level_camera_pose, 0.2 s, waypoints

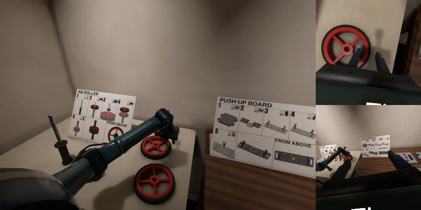R 387 72 -53, 7 22 97, 100 -2 -6, 110. L 56 471 571, 15 90 41, 94 -1 -34, 42. Base. Head 33 25. Camera 546, 0 42 91, 100 0 0
R597518237507522597600498494110 L514618393515590541594499466042 B500500500 E500500

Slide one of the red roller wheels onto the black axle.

L514624393515590541594499466042
